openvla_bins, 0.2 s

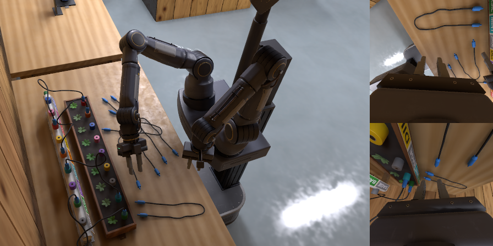R -198 190 1423, 11 97 20, 79 -21 57, 29. L 36 168 1369, -13 63 76, -98 -18 -3, 28. Base. Camera 1326, 13 -63 -76

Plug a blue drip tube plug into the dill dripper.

133 142 138 137 164 132 68 128 128 128 128 128 128 66 128 128 128
